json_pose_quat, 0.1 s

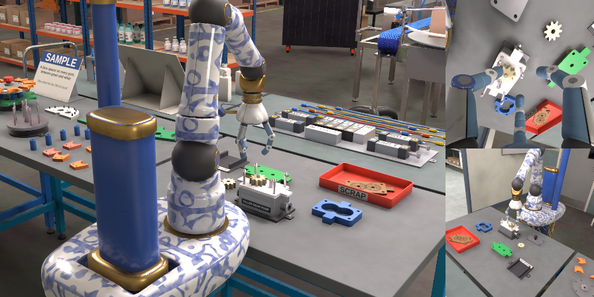R 418 95 169, 0 0 -100, 100 5 0, 62, tips 0 -39 147, 34 19 146, -33 20 147. Base. Camera -877 -813 784, 73 57 -36, 62 -79 1
{"arm": {"position": [0.418, 0.095, 0.169], "rotation": [0.003, 0.690, 0.724, 0.000], "gripper": 0.062, "thumb": [0.000, -0.039, 0.147], "index": [0.034, 0.019, 0.146], "middle": [-0.033, 0.020, 0.147]}, "base": [0.000, 0.000, 0.000]}

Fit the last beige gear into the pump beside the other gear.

{"arm": {"position": [0.435, 0.141, 0.160], "rotation": [0.000, 0.750, 0.661, 0.001], "thumb": [0.000, -0.040, 0.147], "index": [0.034, 0.019, 0.147]}}
